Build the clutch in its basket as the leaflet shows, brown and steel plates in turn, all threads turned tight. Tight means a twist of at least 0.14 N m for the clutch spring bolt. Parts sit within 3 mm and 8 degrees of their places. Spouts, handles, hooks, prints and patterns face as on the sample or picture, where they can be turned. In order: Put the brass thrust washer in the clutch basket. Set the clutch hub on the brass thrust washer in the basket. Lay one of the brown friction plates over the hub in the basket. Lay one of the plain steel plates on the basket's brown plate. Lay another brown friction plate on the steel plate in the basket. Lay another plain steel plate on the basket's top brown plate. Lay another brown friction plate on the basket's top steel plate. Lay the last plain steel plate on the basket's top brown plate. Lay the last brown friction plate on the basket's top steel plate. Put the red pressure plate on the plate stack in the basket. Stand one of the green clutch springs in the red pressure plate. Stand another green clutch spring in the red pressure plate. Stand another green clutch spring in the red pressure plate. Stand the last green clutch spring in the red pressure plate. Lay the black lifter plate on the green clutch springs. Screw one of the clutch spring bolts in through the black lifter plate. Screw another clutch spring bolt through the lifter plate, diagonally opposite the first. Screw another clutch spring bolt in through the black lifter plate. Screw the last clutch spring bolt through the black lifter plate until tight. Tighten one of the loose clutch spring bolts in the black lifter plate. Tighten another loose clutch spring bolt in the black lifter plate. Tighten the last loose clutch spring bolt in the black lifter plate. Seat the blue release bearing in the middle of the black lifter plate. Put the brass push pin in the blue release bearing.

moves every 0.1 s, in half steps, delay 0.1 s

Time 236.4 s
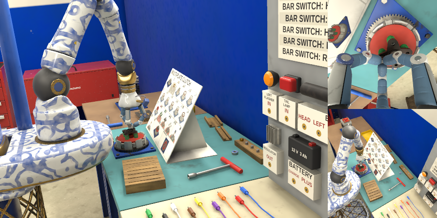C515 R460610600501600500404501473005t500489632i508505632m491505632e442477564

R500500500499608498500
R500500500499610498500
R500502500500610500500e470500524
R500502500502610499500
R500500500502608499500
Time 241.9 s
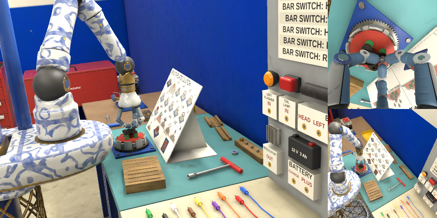C515 R459610601501600500589499546013t500485633i513507633m488507632e422479579

R499500498499390502500
R500500500499392502500
R500500500500392500500
R500500500500390500500
R499500498499392502500e523498485
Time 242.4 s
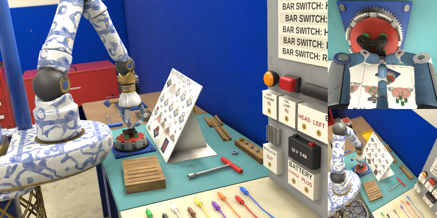C515 R459610601501600500511500599013t500485633i513507633m488507632e429477573

R500500500499392502500
R500500500498392501500
R500498500500390500500
R500498500500390500500
R500500500501392502500
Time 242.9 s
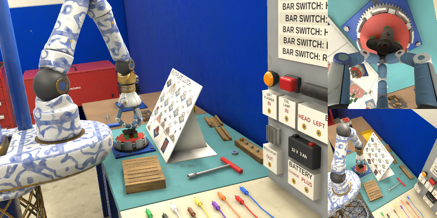C515 R459610600501600500423501564013t500485633i513507633m488507632e435477569

R500500500499392502500
R500500500500392500500e521502485
R499500498500396500500
R499500498500414500500
R502500499500438500500t500503500i498498500m502499500
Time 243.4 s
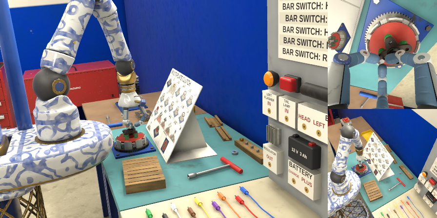C515 R459610600501600500404501472013t500485633i513507633m488507632e442477564

R500500500500466500500t500505500i496497500m504498500
R500500500500488500500t500505500
Rt500505500i495498500m504498500
Rt500499500i499500500m504497500
R498502499t500503497i496498497m504498497
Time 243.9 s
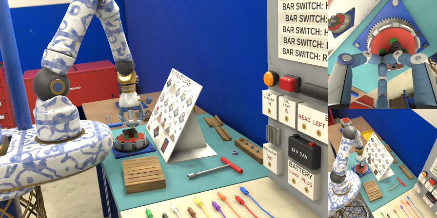C515 R460610600501600500416501445005t500490634i509505633m491506633e444477563

Ri495497496m504497496
Rt500504497
Rm503498497
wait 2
R500500500500522500500
R500500500500548500500
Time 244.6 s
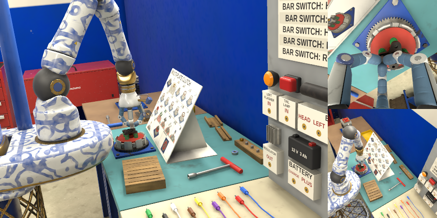C515 R459610600501600500416501446005t500489632i509505632m491505632e444477563

R500502500500576500500
R499502498500596500500
R499502498500608500500
R499502498500610500500e471498523
R500502500500610500500t500504498i496496497m505498497
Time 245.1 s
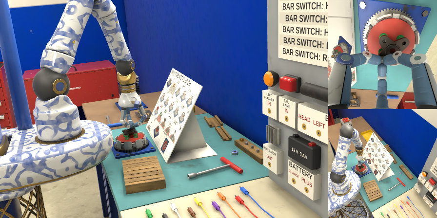C515 R459610600501600500402501521005t500489632i508505632m491505632e440477566

R500502500500610500500
R499502498499610498500t500505497i495495495m507497496
R499502498499610498500
R499502498502610499500t500506497i493494494m508495495
R499502498502612499500
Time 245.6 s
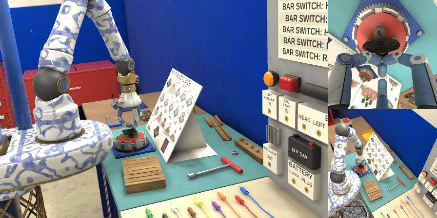C515 R459610600501600500462501593005t500490632i509505632m491505632e433477571

R499502498500610500500t500507496i492494493m509495493
R499502498499610498500i491493492m510494492
R499502498499610498500e468508524
R499502498502610499500
R500502500502610499500
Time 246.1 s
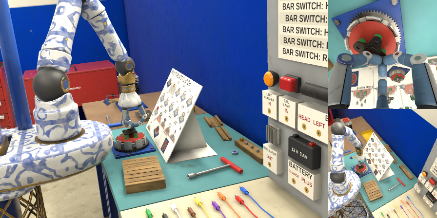C515 R459610601501600499556500583004t500490632i509505632m491506632e426478576

R499502498502610499500
R499502498501610498500e466512527
R499502498501612498500
R499502498501610498500
R499502498502610499500
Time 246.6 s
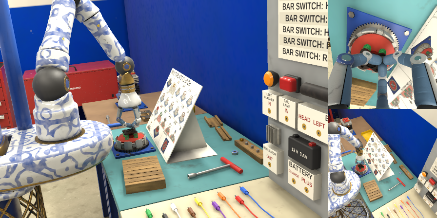C515 R459610601501600500600499499004t500490632i509505632m491506632e418480581

R499502498502610499500
R500502500502610499500
R500502500501610498500e461522529
R500502500501610498500
R500502500502610499500
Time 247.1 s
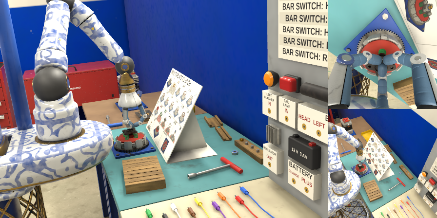C515 R459610601501600500555499416004t500490632i509505632m491505632e410484587

R500502500502610499500
R500500500502610499500e462530526
R500500500501608498500
R500502500501610498500
R500502500502606499500
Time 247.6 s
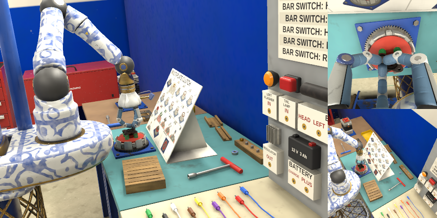C515 R459611601501600500461501408004t500490632i509505632m491505632e401490593

R500500500502586499500
R500500500500564500500t500506496i493494494m508495494
R500498500500536500500t500502499i497498498m503498498
Rt500499500i501500500m499500500
R500498500t500498500i501501500m499501500
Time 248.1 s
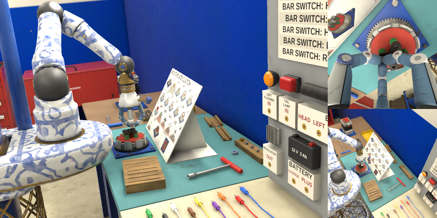C515 R459611601501600500416501446004t500490633i509505632m491505632e397495596

Rt500497500i502501500m498501500
Rt500496500i503502500m497502500
Ri503502500
R500498500500496500500
R500498500500478500500e500498500
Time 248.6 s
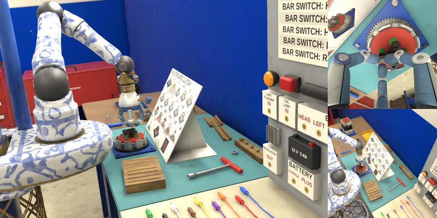C515 R459610601501600500416501445012t500485633i512507632m488507632e396495596

R500500500500454500500
R500500500498426501500
R500500500498404501500
R500500500498392501500
R499500498498392501500
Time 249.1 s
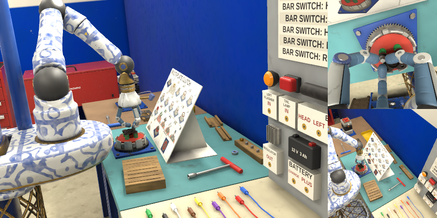C515 R459610601501600500461500408013t500485633i513507632m488507632e400491594

R501500498498390501500e529478479
R501500498498392501500
R500500500498392501500
R500498500498390501500
R500500500499392502500
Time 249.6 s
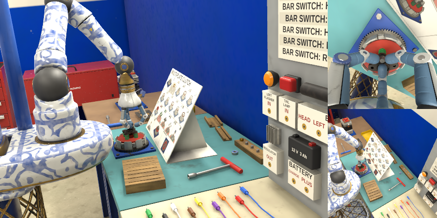C515 R459610601501600500555499416013t500485633i513507632m488507632e408485588

R500500500497392503500
R500500500498390501500e528486481
R500500500498390501500
R499500498498392501500
R502500499499392502500
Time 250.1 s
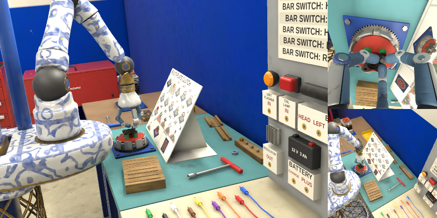C515 R459610601501600500600499499013t500485633i513507632m488507632e416481582

R500498500499390502500
R500498500499392502500
R500500500498392501500
R500500500498392501500e523496485
R500500500499392502500
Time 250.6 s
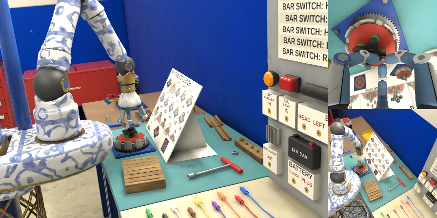C515 R459610600501600500556500583013t500485633i513507632m488507632e425478577

R499500498499392502500
R501500498501392502500
R500500500500390500500
R500500500500392500500e519498486
R498498501498392501500
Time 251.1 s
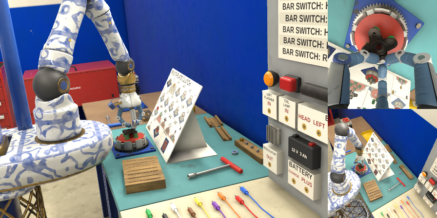C515 R459610600501600500462500592013t500485633i513507632m488507632e432477572

R498498501498392501500
R500500500498392501500
R502500499501392502500
R500500500501392502500
R500500500500392500500
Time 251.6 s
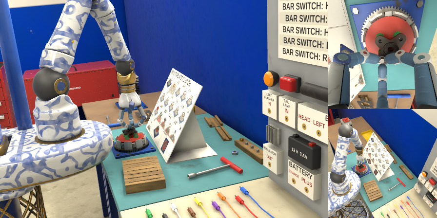C515 R459610600501600500402501520013t500485633i513507632m488507632e438477567

R500500500500394500500
R500500500500414500500e517502487
R499500498500436500500
R498500499500466500500
hold
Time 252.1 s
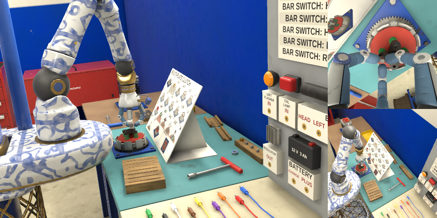C515 R459610600502600500415501447013t500485633i513507632m488507632e443477563

hold
Rt500503500i498499500m502499500
Rt500505500i496498500m504498500
Rt500505500
Rt500500499i496498500m504498500
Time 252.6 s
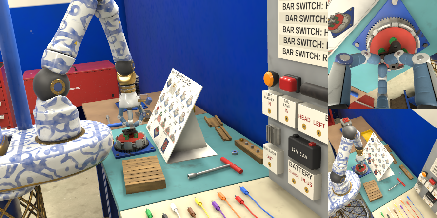C515 R459610600501600500416501446008t500488633i510506633m490506632e443477563

Rt500499499i496497500m504498500
R500502500t500501499i499499499m500499500
Rt500505498i496498496m504498497
hold
Ri496498497
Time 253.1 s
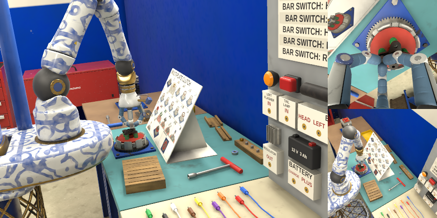C515 R459610600501600500416501446005t500489632i509505632m492505632e443477563

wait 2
R500502500500520500500
R500502500500546500500
R499502498500576500500
R499502498500598500500
R499502498500608500500
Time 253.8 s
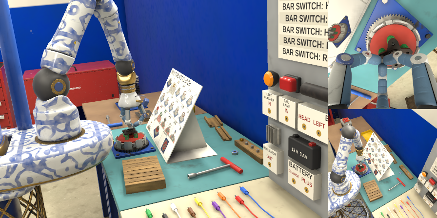C515 R459610600501600500404501473005t500489632i509505632m492505632e442477564

R500502500500610500500
R500502500500610500500e472500525
R499502498500612500500
R499502498499612498500
R499502498499612498500
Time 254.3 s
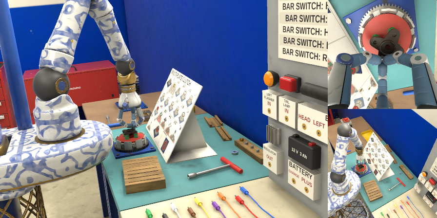C515 R459610600501600500423501564005t500489632i509505632m491506632e435477569

R499502498502612499500
R500502500502610499500
R500502500500610500500
R500502500499612498500
R500502500501610498500e468508524
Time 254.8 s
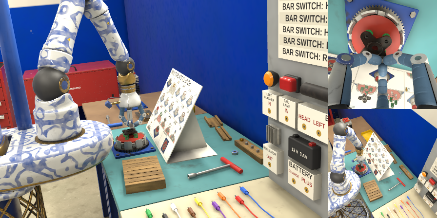C515 R459610600501600500511500599005t500490632i509506632m491506632e429477574

R499502498501610498500i497498499m504497497
R499502498502610499500
R500502500502610499500
R500502500502612499500
R500502500501612498500t500504498i496497498m505496496
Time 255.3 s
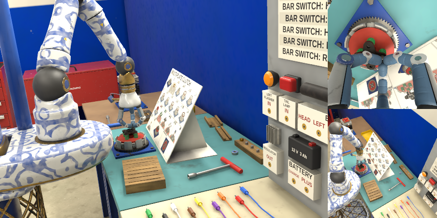C515 R459610601501600500588499547005t500490632i509506632m491506632e422479579

R500502500501610498500e462516528
R500502500502610499500t500505497i495497497m506496495
R500502500502610499500t500505496i494496496m507495494
R500502500501612498500
R500502500501610498500t500506495i493495495m509495493
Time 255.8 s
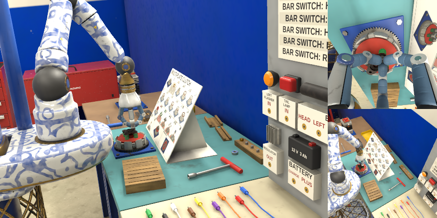C515 R459610601501600500588500452004t500490632i509506632m491506632e413482585

R500502500502612499500
R500502500502610499500t500507495i491495494m510494492e462528528
R500502500501610498500
R500502500501610498500
R500502500502612499500
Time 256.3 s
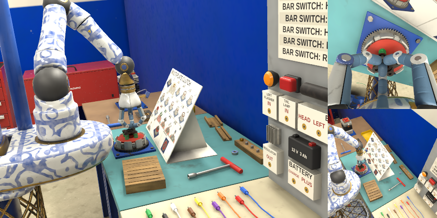C515 R459611601501600500509500400004t500490632i509506632m491506632e404488591

R500502500502612499500
R500502500502608499500e468532524
R500500500501588498500
R501500502501564498500t500506495i493496495m508495494
R501498502500536500500t500502498i497499498m503498498
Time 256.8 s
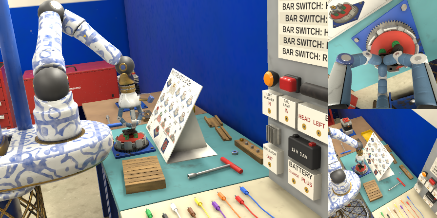C515 R459611601501600500426501433004t500490632i509506632m491506632e397495596

Rt500499500i501500500m499500500
R500498500t500498500i501501500m499501500
Rt500497500i502501500m498501500
Rt500497500i503502500m497502500
Rm497501500
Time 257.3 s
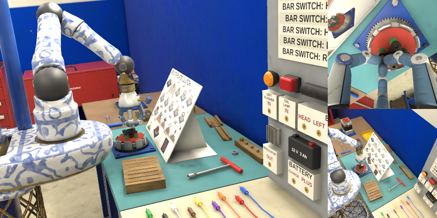C515 R458610601501600500416500445007t500488632i510506632m491506632e396496597

R500500500500496500500t500498501i502501500
R500500500500478500500
R500498500500456500500
R502498499500426500500
R499500498498404501500e523478485
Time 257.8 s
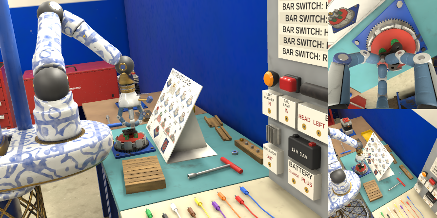C515 R458610601501600500426501433013t500485633i512508633m488507632e397494596

R500500500498394501500
R500500500498390501500
R502500499498392501500
R500500500498392501500
R500498500498390501500e529480479
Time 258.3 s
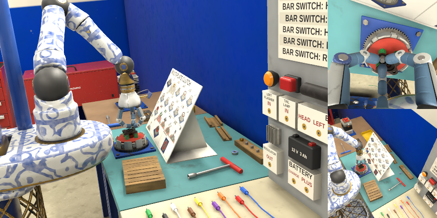C515 R459611601501600500509500400013t500485633i512508633m488507632e405488591

R499498498499390502500
R499500498497390503500
R500500500498392501500
R500500500498392501500
R500500500498390501500
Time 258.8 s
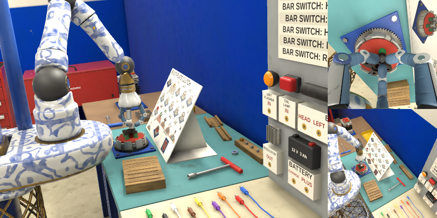C515 R459610601501600500588499452013t500485633i512508633m488507632e413482585

R500500500499390502500e530488481
R500500500499392502500
R500500500499392502500
R502500499498392501500
R500498500498392501500
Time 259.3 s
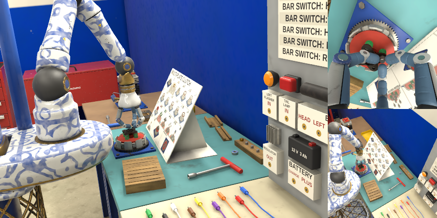C515 R459611601501600500588499547013t500485633i512508633m488507632e421479579

R499498498499392502500
R500500500499390502500
R500500500499392502500e522496483
R500500500500392500500
R499500498500390500500
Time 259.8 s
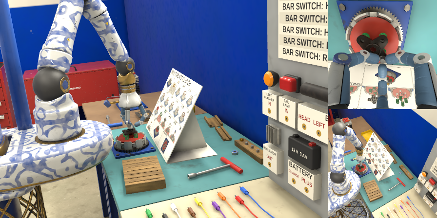C515 R459610600501600500511500599013t500485633i512508633m488507632e428477574

R500500500498392501500
R500500500498392501500
R500500500499392502500
R500498500501392502500e523498485
R500498500501392502500
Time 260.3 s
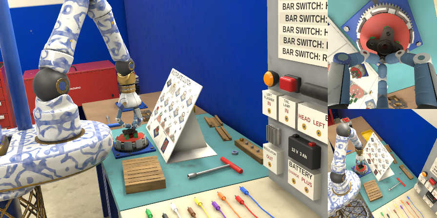C515 R459610600501600500423501564013t500485633i512508633m488507632e435477569

R498500501500392500500
R500500500500392500500
R500500500500394500500
R499500498500414500500
R499500498500438500500t500503500i498498500m502499500
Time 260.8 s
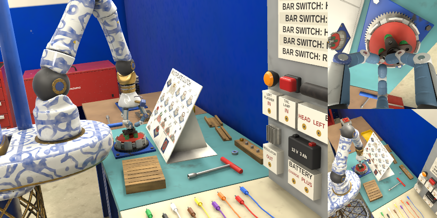C515 R459610600501600500404501472013t500485633i512508633m488507632e441477565

R500500500500466500500t500505500i496497500m504498500
R500502500t500505500
Rt500505500i496497500m504498500
Rt500499500i499500500m504497500
Rt500502498i497498497m502498498
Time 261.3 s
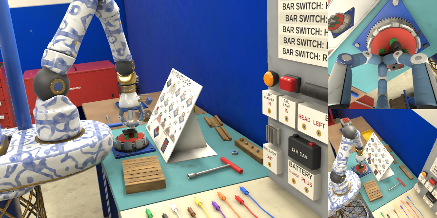C515 R460610600501600500416501445005t500490633i509505633m491506633e444477563

Rt500503497i495497496m504497496
R500502500500504500500
R500500500500522500500
R500500500500546500500i496497497
R500502500500576500500t500504498
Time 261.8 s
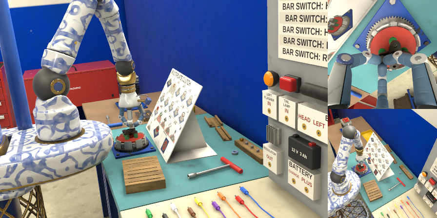C515 R459610600501600500411501454004t500489632i509505632m491505632e443477563

R500502500500598500500e473500521
R499502498500608500500t500505497i494496496m506497496
R499502498500610500500
R499502498500610500500t500506497i493495495m507496495
R499502498500610500500t500506496i492495494m508496494
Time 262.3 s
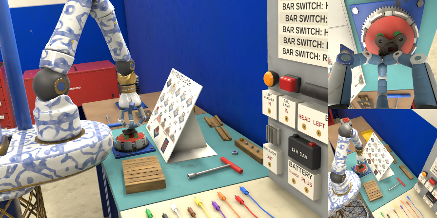C515 R459610600501600500408501539004t500489632i509505632m491505632e437477567

R499502498500610500500
R499502498499610498500t500507495i491493493m509495493
R499502498499610498500t500508495m510494492
R499502498502610499500e470504524
R499502498502610499500
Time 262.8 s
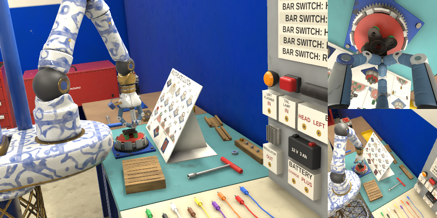C515 R459610600501600500482501598004t500490632i509506632m491505632e431477572

R500502500499610498500
R500502500500610500500
R500502500502610499500
R499502498501610498500
R500502500501610498500
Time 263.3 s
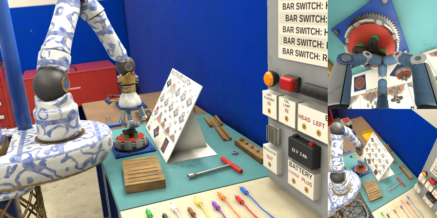C515 R459611601501600500571499570004t500490632i509506632m491505632e424479577

R500502500502610499500
R500502500502612499500
R500502500501610498500e462516528
R500500500501610498500
R500500500502612499500
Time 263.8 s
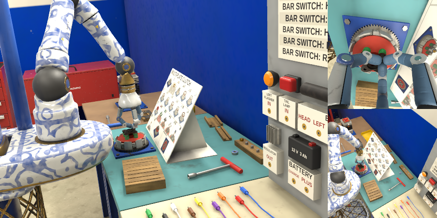C515 R459611601501600500598499480004t500490632i509506632m491505632e416481583

R500500500502612499500
R500500500501610498500
R500500500501608498500
R500500500502608499500e462526528
R500500500502608499500
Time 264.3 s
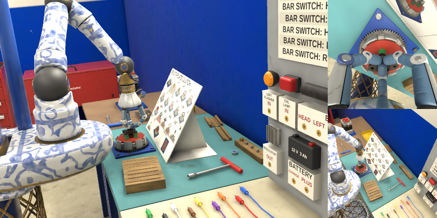C515 R459611601501600500537500407004t500490632i509506633m491505632e408485589

R500500500501608498500
R500500500502610499500
R500500500502610499500
R500500500502606499500e469532522
R500500500501588498500
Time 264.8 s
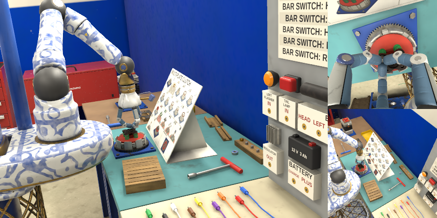C515 R459611601501600500444501417004t500490632i509505633m491505632e400492595

R500500500499564498500t500506496i493494494m508495494
R500498500500534500500t500502499i497498498m503498498
R500496500t500499500i500501500m499500500
Ri501501500m499501500
R500498500500500500500t500497500i502501500m498501500
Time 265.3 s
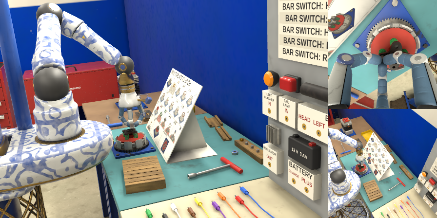C515 R459610601501600500416501445005t500489633i509506633m491505632e395496597

Rt500496500i504502500m497502500
hold
R500498500m498501500
R503490497500496500500
R508478493500488500500
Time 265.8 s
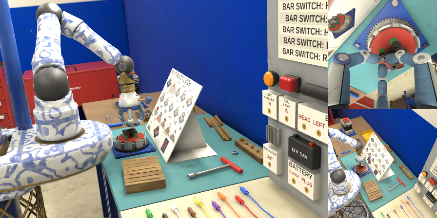C515 R459610601501600500416501445013t500485633i513508633m488507632e395496597

R521460485501470502500
R537444478501450502500t500498500i502501500m497501500
R555434467501426504500
R566432457501408504500t500498500
R573432451501398504500e569452450
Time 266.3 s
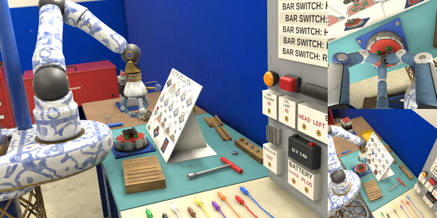C515 R468597595499600501447501415017t500484633i514508633m486508632e402487590

R577432450499396504500e567462451
R577434452499394504500e565468451
R577434452499394504500
R576434452499396504500
R576434452497396503500
